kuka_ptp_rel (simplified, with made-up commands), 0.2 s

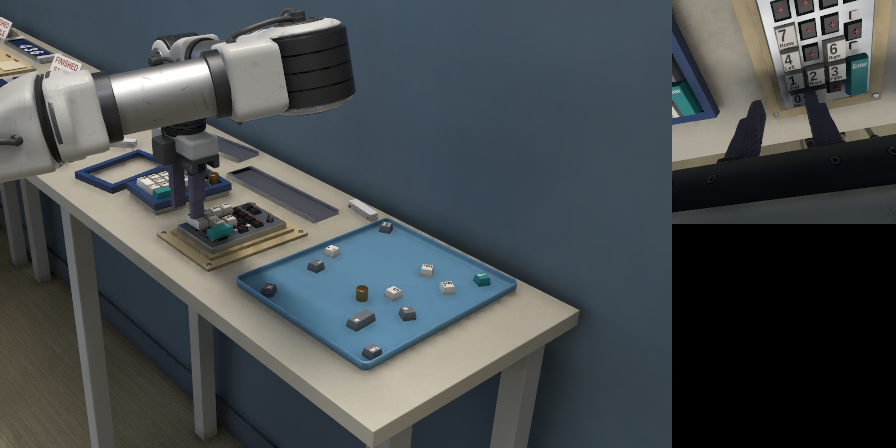R joints 15 99 -101 115 -86 77 86, 573 291 52, 0 0 -100, 23 -97 0, 40. Torso joints 627. Base. Camera 225 -798 593, 43 78 -45, 88 -47 3

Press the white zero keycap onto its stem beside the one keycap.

PTP_REL {A1 -0.10, A2 -0.93, A3 -0.70, A4 -0.26, A5 -1.00, A6 -0.21, A7 -0.01}
GRIP(40.1)
